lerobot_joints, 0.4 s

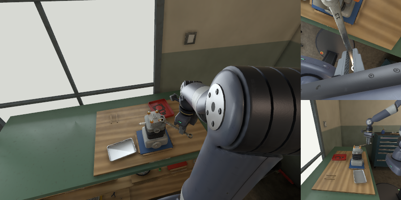R joints 19 13 105 0 62 124, 375 -106 231, -1 0 -100, 62 -79 0, 12. Torso joints 543. Base. Camera 23 133 758, 73 -18 -65, -24 -97 0
{"j1.pos": 18.5, "j2.pos": 12.8, "j3.pos": 105.4, "j4.pos": -0.2, "j5.pos": 62.2, "j6.pos": 123.6, "grip.pos": 11, "t1.pos": 543.3, "forward.pos": 0.0, "left.pos": 0.0, "turn_left.pos": 0.0}

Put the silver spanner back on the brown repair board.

{"j1.pos": 21.9, "j2.pos": 11.7, "j3.pos": 104.9, "j4.pos": -0.2, "j5.pos": 63.9, "j6.pos": 120.3, "grip.pos": 0, "t1.pos": 543.4, "forward.pos": 0.0, "left.pos": 0.1, "turn_left.pos": 0.0}
